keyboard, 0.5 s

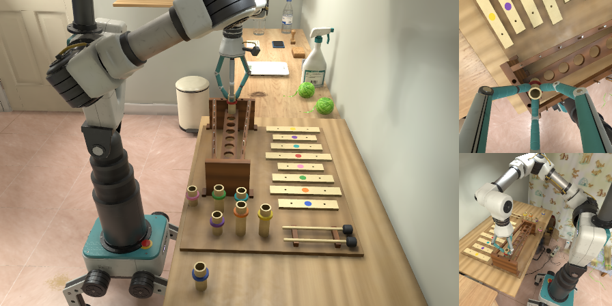R 9 543 1105, -1 100 -1, -87 -1 -49, 20, tips 0 -17 198, 13 8 199, -15 7 199. Base. Camera 699, 0 57 82, 100 0 0

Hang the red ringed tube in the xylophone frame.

> f25 x15 middle 1 1 0
